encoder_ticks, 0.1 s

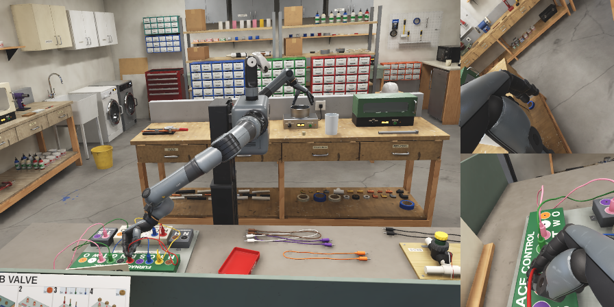R joints -34 90 -114 78 -38 -27 -14, -378 -671 81, -1 -73 -68, -97 17 -17, 0, tips 18 39 123, 24 48 123, 6 45 64, -14 42 56. L joints -30 64 65 106 86 -92 -12, 333 636 358, 0 0 -100, -100 0 0, 96, tips 17 13 122, 29 -106 123, 6 -107 125, -18 -107 121. Torso joints 757. Base. Camera 193 -1758 868, -14 93 -33, 99 13 -5
1666,3077,749,2939,1619,1740,1890,0,18,39,123,24,48,123,6,45,64,-14,42,56,1706,2781,2791,3258,3030,1006,1907,96,17,13,122,29,-106,123,6,-107,125,-18,-107,121,757,0,0,2048

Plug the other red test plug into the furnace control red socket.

1665,3073,749,2935,1621,1742,1890,1,19,50,119,23,40,119,6,45,64,-13,43,56,1705,2779,2793,3259,3030,1005,1906,96,17,13,122,29,-106,123,6,-107,125,-18,-107,121,757,0,0,2048
